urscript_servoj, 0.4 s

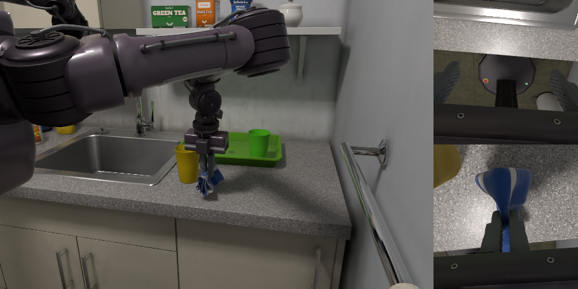R joints 107 58 -118 99 -70 3 -47, 506 -315 69, 10 1 -99, -4 -100 -1, 8. L joints 130 14 -117 90 -75 39 161, 497 52 253, 0 0 -100, 0 -100 0, 110. Torso joints 791. Camera -291 -531 441, 92 22 -33, 23 -97 0
servoj([1.8595, 1.0052, -2.0528, 1.7309, -1.2293, 0.0491, -0.8199]) # right
rq_move(237) # right
servoj([2.2758, 0.2432, -2.0372, 1.5642, -1.3117, 0.6785, 2.8180]) # left
rq_move(0) # left
set_torso([0.791])

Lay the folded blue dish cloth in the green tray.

servoj([1.8999, 1.0277, -1.9921, 1.6817, -1.3148, 0.0916, -0.6007]) # right
rq_move(240) # right
